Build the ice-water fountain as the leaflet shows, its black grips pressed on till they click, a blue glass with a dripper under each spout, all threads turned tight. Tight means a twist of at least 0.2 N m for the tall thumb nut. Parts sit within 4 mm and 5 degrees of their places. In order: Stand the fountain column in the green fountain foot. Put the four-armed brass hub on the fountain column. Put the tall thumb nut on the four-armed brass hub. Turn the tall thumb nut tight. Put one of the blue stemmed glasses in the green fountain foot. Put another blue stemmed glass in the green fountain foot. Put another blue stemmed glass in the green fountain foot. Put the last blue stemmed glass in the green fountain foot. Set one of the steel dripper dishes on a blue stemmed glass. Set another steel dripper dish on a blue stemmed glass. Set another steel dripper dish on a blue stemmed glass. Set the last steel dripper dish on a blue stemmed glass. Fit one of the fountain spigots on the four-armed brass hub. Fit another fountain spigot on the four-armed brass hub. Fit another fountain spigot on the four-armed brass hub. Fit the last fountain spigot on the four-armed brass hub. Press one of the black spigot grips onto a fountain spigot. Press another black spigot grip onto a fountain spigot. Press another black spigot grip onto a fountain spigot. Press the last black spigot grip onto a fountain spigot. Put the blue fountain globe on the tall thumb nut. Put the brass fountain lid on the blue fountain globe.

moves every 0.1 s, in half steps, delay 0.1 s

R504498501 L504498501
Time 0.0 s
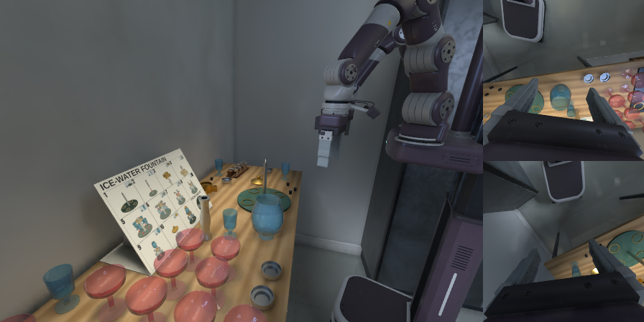C518 R629552520500600500441500420094e671439510 L564547398501600500440501420094e611441413

B502502500
B506507502
R500500500 B511514504
B517522505
B523528506
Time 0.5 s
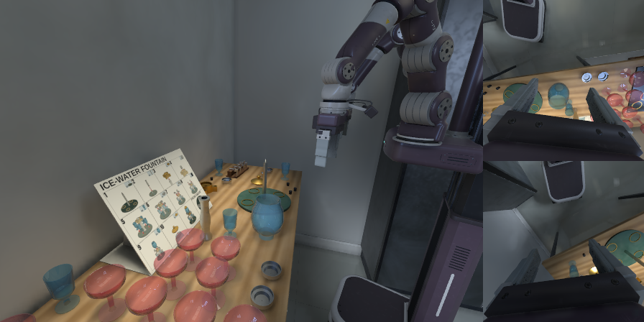C518 R625551519499600500441500419094e667439509 L560547396500600500441500419094e607441412

B527534508
B531540509
B535544510
B538548511
B540551512
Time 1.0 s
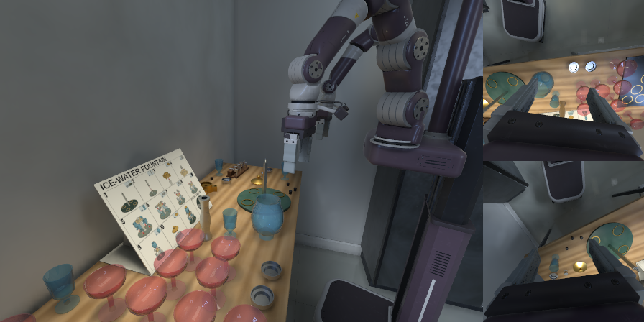C518 R596552509500600500444500417094e641439502 L535547384501600500444501417094e584441403

B541553513
B542553513
B542553512
B541552512
B540550512
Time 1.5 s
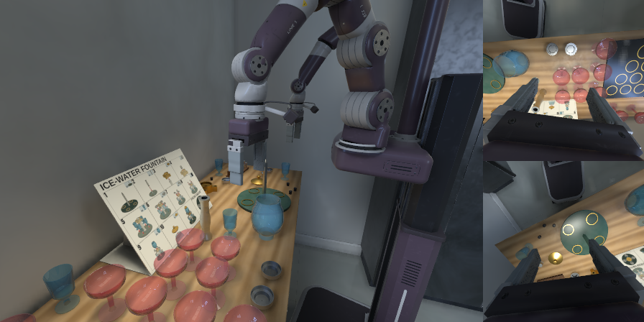C518 R557552494500600500448500415094e603439489 L502547366501600500448501415094e551441388

B537547511
B534543510
B530538509
B526532508
B521526506
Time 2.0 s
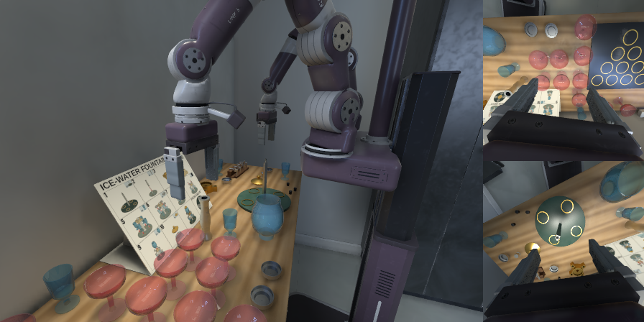C518 R526552481500600500451500413094e571439477 L477547351501600501451501413094e524441374

B515519504
B509512503
B504505501
hold
hold
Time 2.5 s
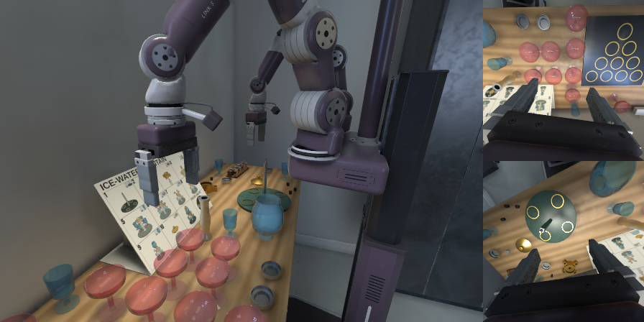C518 R517552477500600500452500412094e560439472 L469547346501600501452501412094e514441369

hold
hold
hold
hold
hold
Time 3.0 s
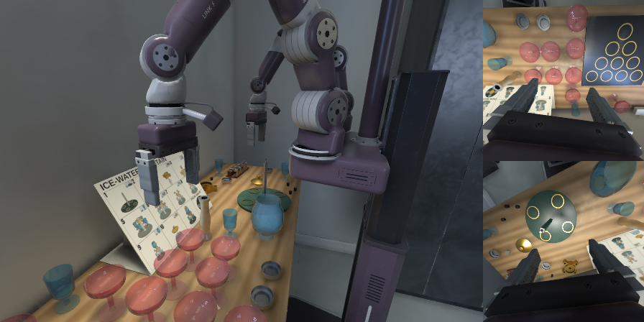C518 R517552477500600500452500412094e560439472 L469547346501600501452501412094e513441368

hold
R519502515500502500500 L503504521500502500466
R534506527500506500500 L504512542500506500500
R549508541500514500500 L505516561499516498500
R561510553500522500500 L506518574497528495500
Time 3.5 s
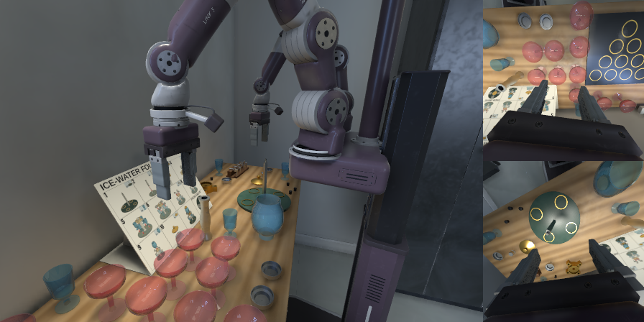C518 R522553481500600500449500414094e561439474 L469549352501600500449501414060e513441370

R573512562500532500500 L505522586495538495500
R582514568500540500500 L507528597493548494500
R585514571502548499500 L505530602491556494500
R587514572502552499500 L505530604491560494500
R587516574500554498500 L505530604491562496500
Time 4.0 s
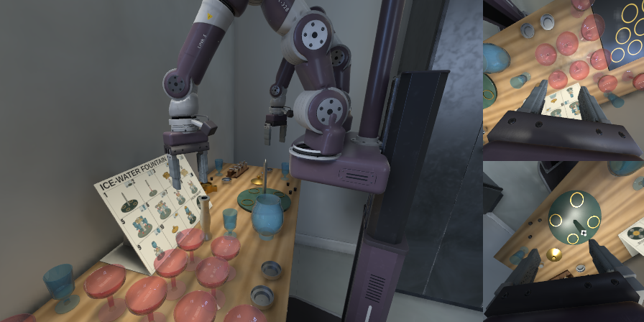C518 R542557499499600499422499438094e569437482 L470557377506599491417500444060e508443383

R587516574500556498500 L505532602491562496500
R587516572503558497500 L503534602490560498500
R585516571503558497500 L504536600490556498500
R585514571503558497500 L501536593494548500500
R587514574503556497500 L502538581496538501500
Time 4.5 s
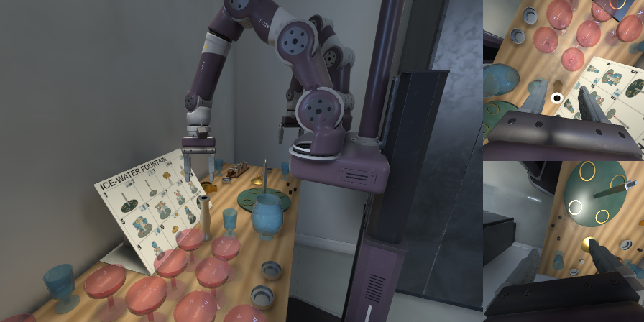C518 R565561519499600499401499487094e578439495 L471566405501597478400500496060e503449403

R587516574502552499500 L501542560498524501500
R585516571500548498500 L500546541500512502500
R580514566501544496500 L501542521502506500500
R574512560503536497500 L501536504
R563510551503528497500 L500520498
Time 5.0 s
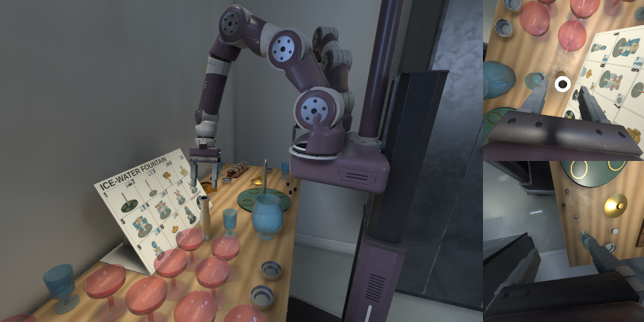C518 R588566539498600499405499532094e590445510 L471578417497597476401500512060e499459416

R553508542503520497500
R541506535503512497500
R530504526
R517500513
R506498501
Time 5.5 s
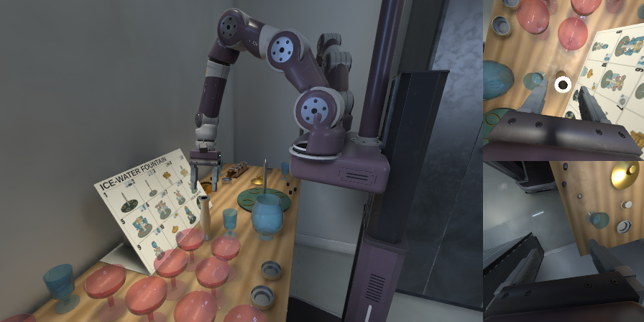C518 R600568549500600500410500544094e597449517 L471580417497597476401500512060e498461416

R500498498500500500500 L499500496
hold
hold
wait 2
R501496496 L503498497
hold
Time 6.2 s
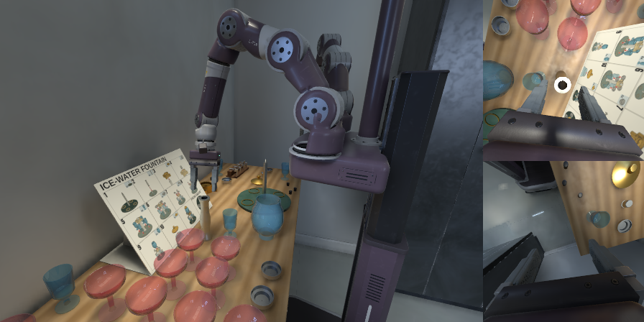C518 R600568549500600499410500544094e598449517 L471580417497597476401500512060e497461416

L501498496
hold
hold
R501498496 L501514494
L500532492498500500500
L500536492
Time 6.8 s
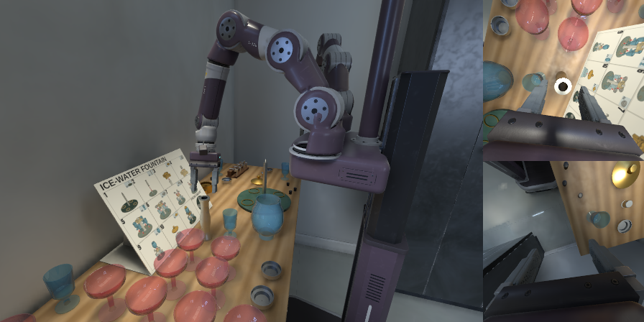C518 R600568548500600499410500544094e597449517 L471582417497597476401500512060e497462416

L501536494
L501534496
L500530498
L500516498
L500504498
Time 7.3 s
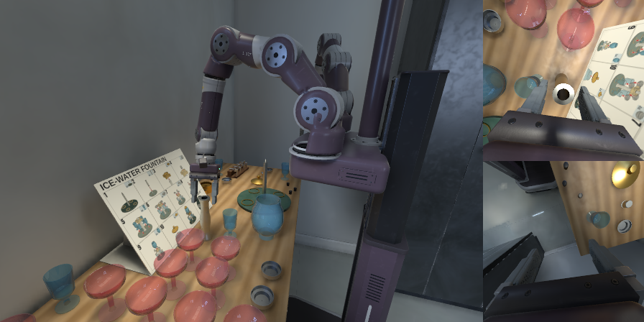C518 R600568548500600499410500544094e597449517 L471592416497597475401500512060e493470419

hold
hold
L500498498500500500460
L500498498500500500460
L500498498502500500460
L501498496502500500490
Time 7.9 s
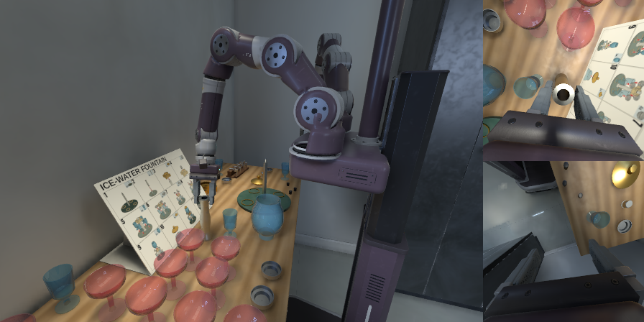C518 R600568548500600499410500544094e597449517 L470592416497597475401500512037e492470419

L500488498500500500490
L501468502500500500490
L499452520500506500500
L499448543500514500500
R502498499 L501444568500526500500
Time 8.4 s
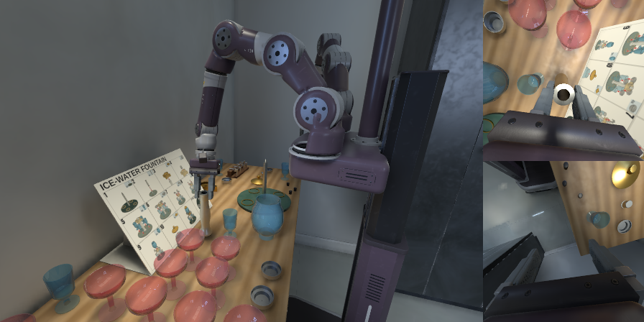C518 R600568548500600499410500544094e598449517 L470586418496597476401500514037e495466419

L511440585500538500500
L526438593500548500500
L541436589500556500500
L556434582500562498500
L568434573500564498500
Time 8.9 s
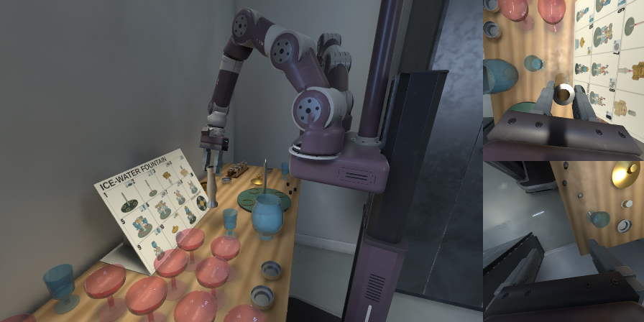C518 R600568549500600499410500544094e598449516 L475570441487597478414500550037e509456426

L579436563500566498500
L586438559502568499500
L592440552502570499500
L596440545500568500500
L599442542500566500500
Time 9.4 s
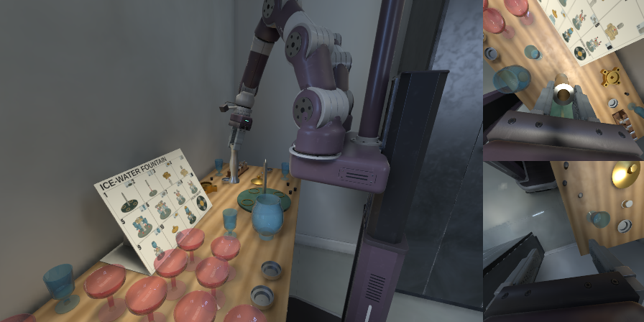C518 R600568549500600499410500544094e597449516 L497553459477597490461500592037e530444424

L599444540500562498500
L598446537500556498500
L595448539500548498500
L583456540500540498500
L566466541500530498500
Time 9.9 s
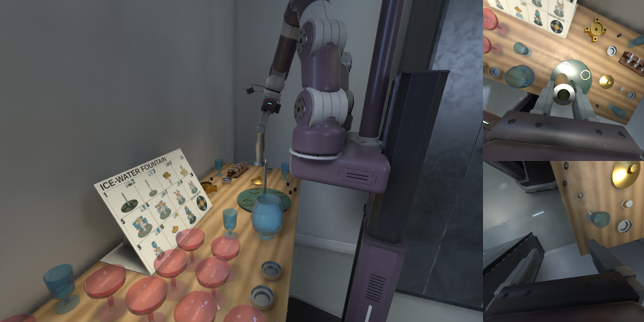C518 R600568548500600499410500544094e597449516 L523538470475597503515500599037e545437416

L542480539500518498500
L515494537
L502502525
L498502510
hold
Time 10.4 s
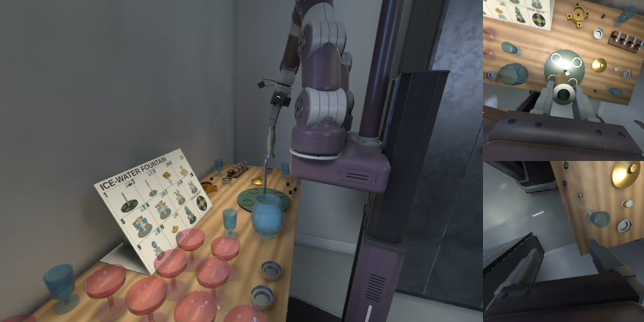C518 R600568549500600499410500544094e597449516 L533533481476597507529500596037e548438420

hold
hold
L490502514500502500500
L481510528500502498500
L479516526
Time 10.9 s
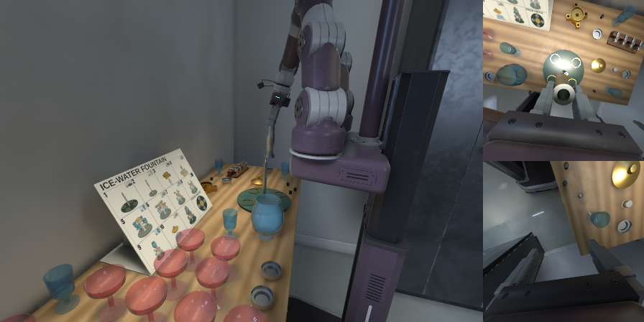C518 R600568548500600499410500544094e597449516 L532534482476597507530500595037e548438421

L485520517
L495524505500500500500
L499526498
L501522496
L500516498
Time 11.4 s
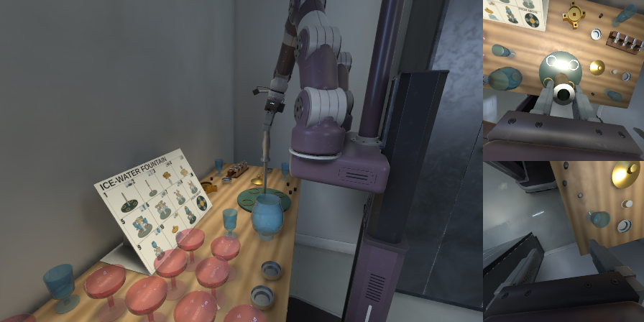C518 R600568549500600499410500544094e597449516 L529541487477597507530500595037e546442427

L500508498
hold
L501498496
hold
hold
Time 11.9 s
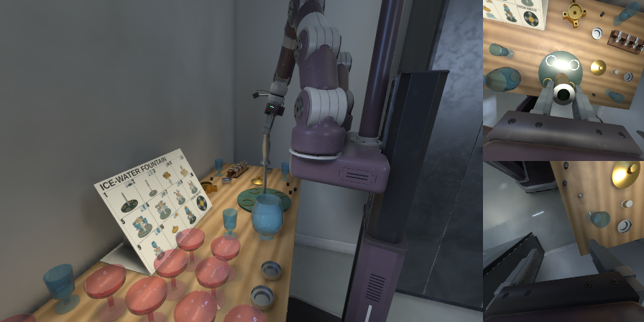C518 R600568549500600499410500544094e597449516 L529543487477597507530500595037e546443429

hold
L500516498
L500536498
L500552498
L500562498
L501570496
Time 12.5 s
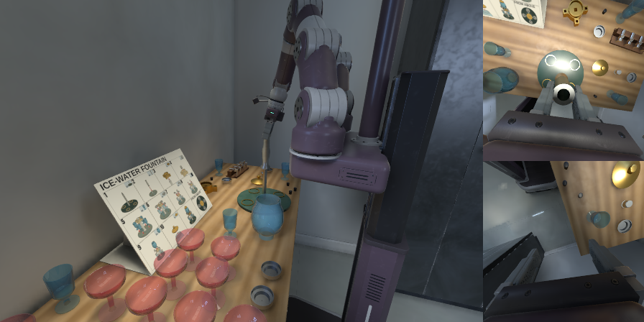C518 R600568548500600499410500544094e597449516 L529551487477597507530500595037e546446433

L501570496
L501568496
L501568496
L501570496
L501568496
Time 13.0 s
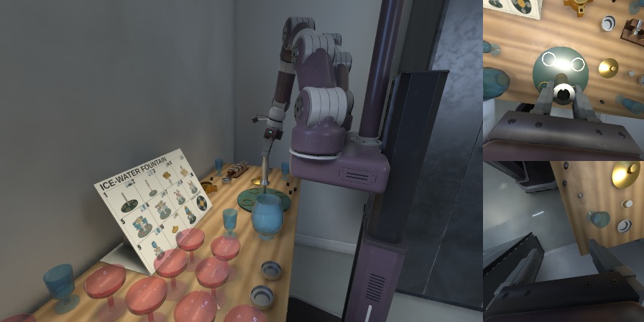C518 R600568548500600499410500544094e597449516 L529571487477597507530500595037e545457443

L501564496
L501558496
L501542496
L501524496
L501510496
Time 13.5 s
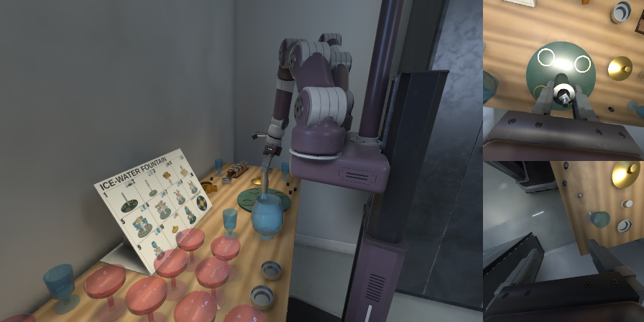C518 R600568549500600499410500544094e597449516 L529587487477597507530500595037e544469451

hold
hold
hold
R481502493500496500500 L499502498500502500538
R460506488500490500500 L499500498
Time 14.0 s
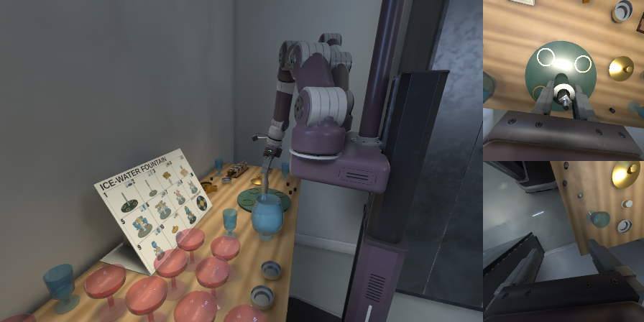C518 R599568548500600499410500544094e597449516 L529588487477597507530500595037e544470451

R440512483500474500500 L499484496
R423516478498456501500 L499460496500500498500
R409518475498438501500 L497442495500498498500
R400520473498424501500 L493430488
R400520471497418503500 L478420472499494498500
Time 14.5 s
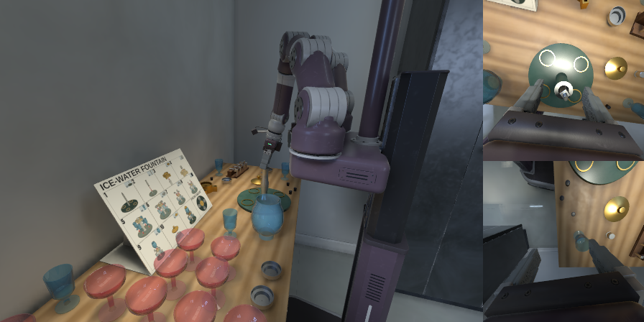C518 R579573544501600498400501505094e586451517 L529579486478597508530499595075e544464448

R404520472497416503500 L465418452497490495500
R409520475498414501500 L452428430497490495500
R413518476498412501500 L441442415497488495500
R417516477498414501500 L437454406498486493500
R419516479498414501500 L436464401496484493500
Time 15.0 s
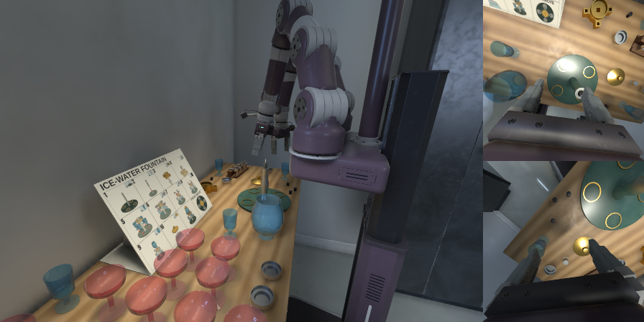C518 R553579537504600497428500431094e567456516 L516561470482598505521499598075e538447431

R421518480500414502500 L435472399496484493500
R422518480500414502500 L435478397496484493500
R424516481500414500500 L436482395496484493500
R424516481500414500500 L434486395498482493500
R424516481500414500500 L433488396498482493500
